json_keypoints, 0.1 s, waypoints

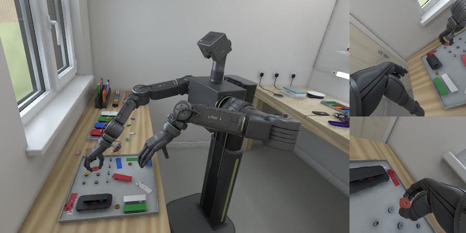R 659 14 892, 0 0 -100, 100 9 0, 23, tips 13 21 104, 20 57 105, 5 57 105, -8 35 48, -18 35 43. L 476 274 1082, 0 0 -100, -100 0 0, 81, tips 13 10 103, 18 -89 104, 3 -90 105, -11 -90 102, -24 -88 86. Base. Camera 694 829 1525, -41 -81 -42, -90 42 8
{"right": {"points": [659.0, 13.6, 1012.3, 637.1, 11.7, 892.4, 680.4, 15.5, 892.3], "thumb": [12.8, 21.2, 104.3], "index": [19.6, 56.9, 105.1], "middle": [5.4, 57.5, 105.1], "ring": [-8.0, 34.8, 47.7], "little": [-18.1, 34.7, 43.5]}, "left": {"points": [476.3, 273.7, 1202.4, 425.7, 273.5, 1082.6, 526.3, 273.6, 1082.3], "thumb": [12.6, 10.3, 103.3], "index": [17.7, -89.0, 104.3], "middle": [3.3, -89.5, 105.2], "ring": [-10.5, -90.1, 102.1], "little": [-23.7, -87.9, 85.7]}, "base": [0.0, 0.0, 0.000]}

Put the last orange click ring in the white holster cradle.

{"right": {"points": [657.9, 11.2, 1013.3, 644.1, 9.2, 893.3, 672.6, 11.7, 893.3], "thumb": [12.3, 28.0, 102.7], "index": [19.0, 53.5, 104.4], "middle": [5.1, 54.5, 103.9], "ring": [-8.1, 34.9, 47.5], "little": [-17.8, 34.7, 43.5]}, "left": {"points": [476.2, 273.8, 1202.3, 425.8, 273.6, 1082.4, 526.4, 273.7, 1082.3]}, "base": [0.1, 0.6, 0.000]}
